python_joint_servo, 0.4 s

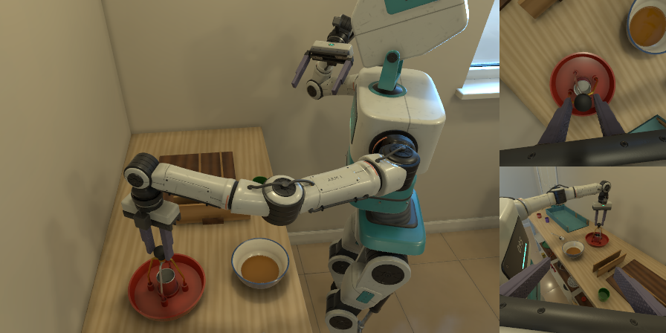R joints 54 37 14 144 -65 102 28, 270 -118 393, 28 82 -50, 92 -38 -10, 128. L joints 92 40 -81 42 -97 98 -99, 597 437 168, 0 0 -100, -98 19 0, 44. Torso joints 390. Base. Camera 242 1018 930, 16 -78 -61, -98 -21 0
right.servo_j([0.940, 0.644, 0.246, 2.514, -1.127, 1.784, 0.493])
right.gripper.move(0.128)
left.servo_j([1.607, 0.698, -1.416, 0.732, -1.688, 1.713, -1.730])
left.gripper.move(0.044)
torso.move(0.390)
base.move(0.000, 0.000, 0.000)

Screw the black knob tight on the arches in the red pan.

left.servo_j([1.601, 0.689, -1.397, 0.717, -1.702, 1.720, -0.875])
